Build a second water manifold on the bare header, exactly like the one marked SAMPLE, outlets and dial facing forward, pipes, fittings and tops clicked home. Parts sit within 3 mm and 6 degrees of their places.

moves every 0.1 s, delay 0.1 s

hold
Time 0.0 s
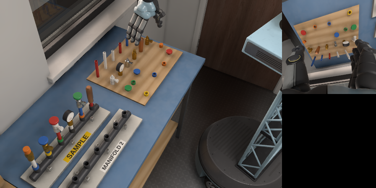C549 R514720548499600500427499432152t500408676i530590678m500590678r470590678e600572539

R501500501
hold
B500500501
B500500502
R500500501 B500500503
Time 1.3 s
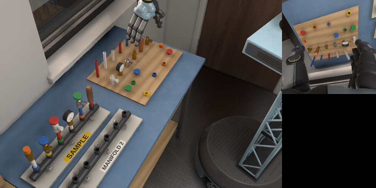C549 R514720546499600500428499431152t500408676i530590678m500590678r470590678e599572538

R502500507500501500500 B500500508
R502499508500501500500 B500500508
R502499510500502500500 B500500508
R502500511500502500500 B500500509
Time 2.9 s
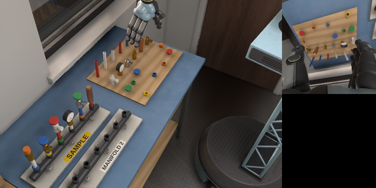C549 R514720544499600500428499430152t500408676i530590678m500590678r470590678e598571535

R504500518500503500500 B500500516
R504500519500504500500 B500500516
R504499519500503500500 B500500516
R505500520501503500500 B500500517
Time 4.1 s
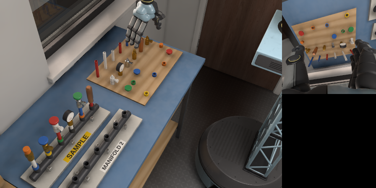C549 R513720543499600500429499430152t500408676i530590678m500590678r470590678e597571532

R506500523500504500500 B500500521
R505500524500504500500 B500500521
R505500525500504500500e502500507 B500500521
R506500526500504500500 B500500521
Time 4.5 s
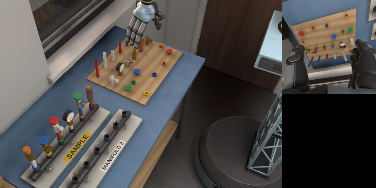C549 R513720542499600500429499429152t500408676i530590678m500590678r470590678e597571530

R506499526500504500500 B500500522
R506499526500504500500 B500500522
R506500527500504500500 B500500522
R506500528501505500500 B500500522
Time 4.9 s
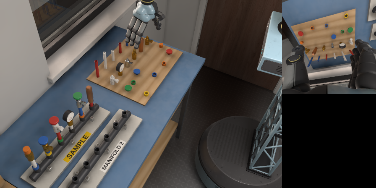C549 R513720542499600499430499429152t500408676i530590678m500590678r470590678e597570529

R506500528501505500500 B500500523
R506500527500504500500 B500500523
R506500528500504500500 B500500524
R506499529500505500500 B500500524
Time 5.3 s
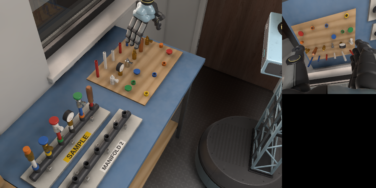C549 R513720542499600500430499429152t500408676i530590678m500590678r470590678e596570527

R506499528500505500500 B500500524
R506500529500505500500 B500500524
R507500530500505500500 B500500524
R507500530500505500500 B500500524
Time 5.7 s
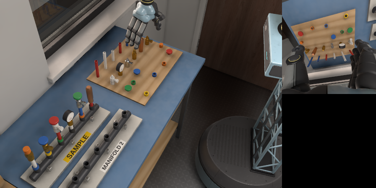C549 R513720541499600500429499429152t500408676i530590678m500590678r470590678e596570526

R507500530500505500500 B500500524
R506500530500505500500 B500500525
R506500531500505500500 B500500525
R506500530501504500500 B500500525
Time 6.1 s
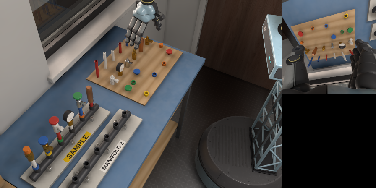C549 R513720541499600499429499429152t500408676i530590678m500590678r470590678e596570525

R507500531501504500500 B500500525
R507500531500505500500e501500509 B500500525
R507499531500506500500e501500510 B500500525
R507499530500505500500e502500512 B500500526
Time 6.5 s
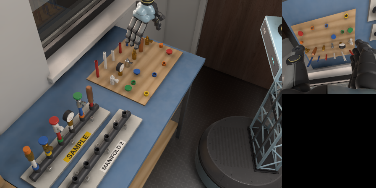C549 R513720541499600500430499429152t500408676i530590678m500590678r470590678e595570522

R507500531500505500500 B500500526
R507500531500505500500 B500500525
R506500532500505500500 B500500525
R507500532500505500500 B500500526
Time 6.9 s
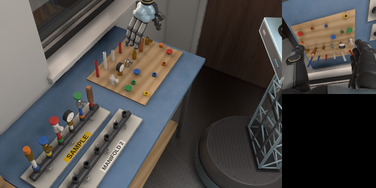C549 R513720541499600500430499429152t500408676i530590678m500590678r470590678e595570521

R507500532500505500500 B500500526
R507500531501505500500 B500500526
R507500532501505500500 B500500525
R507500532500505500500 B500500525
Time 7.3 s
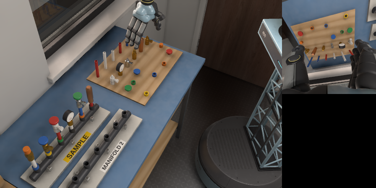C549 R513720541499600500430499429152t500408676i530590678m500590678r470590678e595571519

R507500532500505500500 B500500526
R507500531500505500500 B500500526
R507500530500505500500 B500500525
R507500532500506500500 B500500525
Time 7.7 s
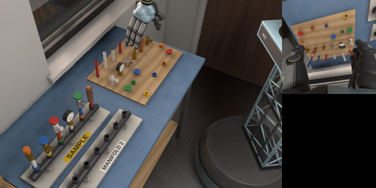C549 R513720541499600500430499429152t500408676i530590678m500590678r470590678e595571518

R507500533500506500500 B500500526
R507500531500505500500 B500500526
R507499531500505500500 B500500525
R506499531500505500500 B500500525
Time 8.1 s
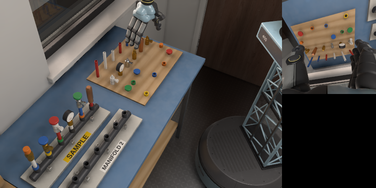C549 R513720541499600499430499429152t500408676i530590678m500590678r470590678e595571517

R506500532500505499500e499502509 B500500525
R507500531501505499500 B500500525
R507500530501505500500 B500500524
R507500530500505501500 B500500524
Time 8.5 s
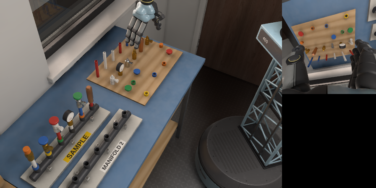C549 R513720542500600500429500429152t500408676i530590678m500590678r470590678e594572514

R506500531500505500500 B500500524
R506500530500505500500 B500500524
R506500529500505500500 B500500524
R507499530500505500500 B500500524
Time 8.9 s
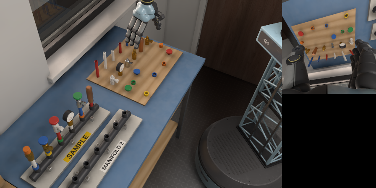C549 R513720542499600499429499429152t500408676i530590678m500590678r470590678e594572513

R507499530500504500500 B500500523
R506500529500504500500 B500500523
R506500529501505500500 B500500523
R507500529501505500500 B500500523
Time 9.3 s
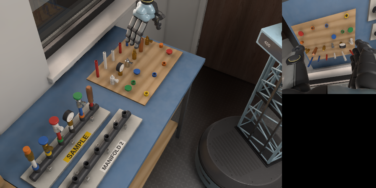C549 R513720542499600499429499429152t500408676i530590678m500590678r470590678e594573512

R507500527500505500500 B500500522
R506500528500505500500 B500500522
R506500528500504500500 B500500522
R506500527500504500500 B500500522
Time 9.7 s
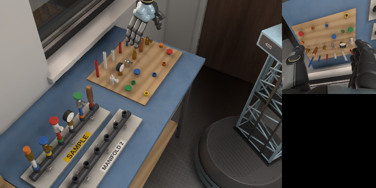C549 R513720543499600500429499430152t500408676i530590678m500590678r470590678e594573511

R506499527500504500500 B500500521
R506500527500504500500 B500500521
R506500526500504500500 B500500520
R506500525500505500500 B500500520
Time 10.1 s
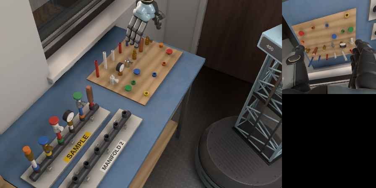C549 R514720543499600499429499429152t500408676i530590678m500590678r470590678e594573510

R506500525500505500500 B500500520
R505500525501504500500 B500500520
R505500524501503500500 B500500519
R506500524500504500500 B500500518
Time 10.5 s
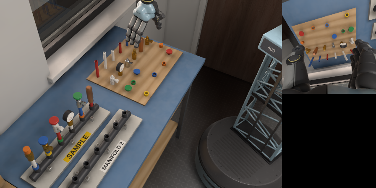C549 R513720543499600500429499430152t500408676i530590678m500590678r470590678e594574509

R506500524500504500500 B500500518
R505500524500504500500 B500500518
R505500522500504500500e499502507 B500500518
R505499521500503500500 B500500517
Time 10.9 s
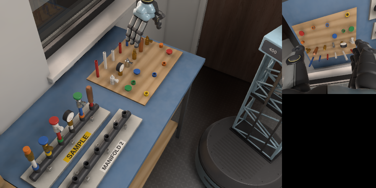C549 R514720544499600500428499430152t500408676i530590678m500590678r470590678e594575508

R505499521500503500500 B500500516
R505500522500504500500 B500500516
R505500521500504500500 B500500516
R504500519500503500500 B500500515
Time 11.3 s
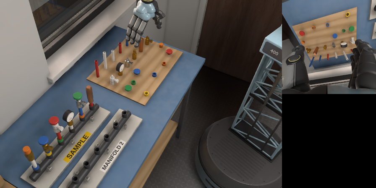C549 R514720545499600499428499430152t500408676i530590678m500590678r470590678e594575507

R504499519501503500500 B500500514
R504499519501503500500 B500500514
R504500518500503500500 B500500514
R504500517500503500500 B500500514
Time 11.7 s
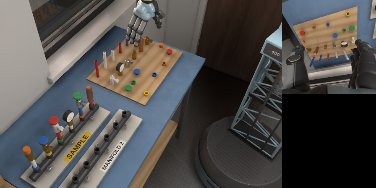C549 R514720545499600500428500431152t500408676i530590678m500590678r470590678e594575507

R504500517500502500500 B500500513
R504500516500502500500 B500500512
R504500516500503500500 B500500512
R504500515500503500500 B500500511
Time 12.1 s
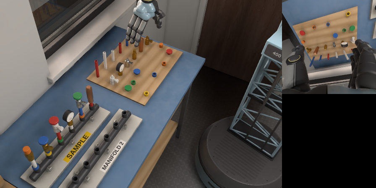C549 R514720546499600500428500431152t500408676i530590678m500590678r470590678e594576507

R504500514500502500500 B500500511
R504500514500502500500 B500500510
R503500513500502500500 B500500510
R503500513500502500500 B500500509
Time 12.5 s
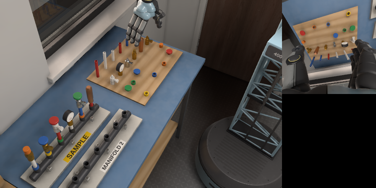C549 R514720546499600500428499431152t500408676i530590678m500590678r470590678e594576506

R503500512500502500500 B500500509
R503500512500502500500 B500500508
R503500510500502500500 B500500507
R502500510500502500500 B500500507
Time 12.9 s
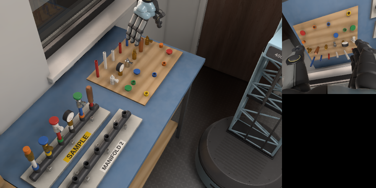C549 R514720547499600500428499431152t500408676i530590678m500590678r470590678e594576507

R502499510 B500500507
R502499509500501500500 B500500506
R502500508500502500500 B500500505
R502500507 B500500505
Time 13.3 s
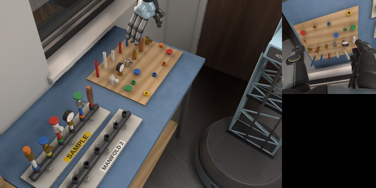C549 R514720548499600499427499431152t500408676i530590678m500590678r470590678e594577507

R502500506 B500500504
R502499506501501500500 B500500503
R501500506 B500500503
R501500504500501500500 B500500503
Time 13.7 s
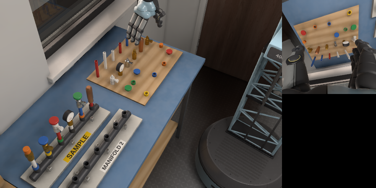C549 R515720549500600500427500432152t500408676i530590678m500590678r470590678e594577506

R501500503
R501499503 B500500501
R501500503
R500500498
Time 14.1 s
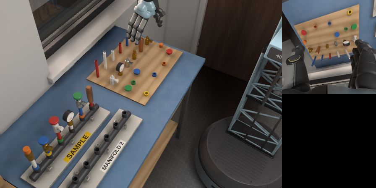C549 R515720549500600500427500432152t500408676i530590678m500590678r470590678e594577507

R499500495 B501500499
R500499496500499500500 B502500498
R502500500 B504500497
R503500502 B505500496
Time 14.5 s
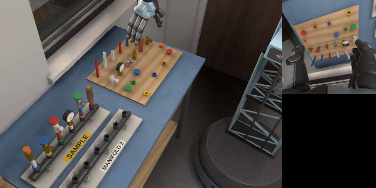C549 R515720548500600500427500431152t500408676i530590678m500590678r470590678e594577506

R503500501 B506500494
R504500501500499500500 B507500493
R504500501 B508500492
R504500500500499500500 B509500492
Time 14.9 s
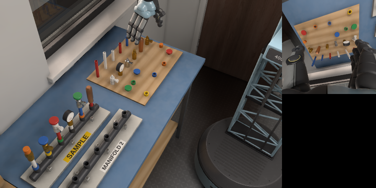C549 R515720549499600500427500432152t500408676i530590678m500590678r470590678e593576506

R505500499500498500500 B511500491
R505499498 B512500489
R505499498500499500500 B512500488
R505500498500498500500 B513500488
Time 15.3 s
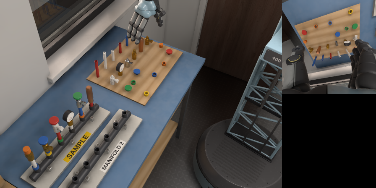C549 R515720550499600500426500433152t500408676i530590678m500590678r470590678e591575505

R506500498500497500500e502497497 B514500488
R505500496 B515500487
R506500496500498500500 B516500486
R507500497500497500500 B516500485
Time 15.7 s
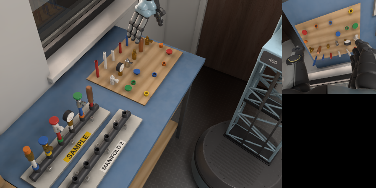C549 R515720551499600500426499433152t500408676i530590678m500590678r470590678e588573503

R507500497500497500500 B516500485
R506499496500497500500 B516500485
R506499495500497500500 B517500485
R506500494500497500500 B517500485
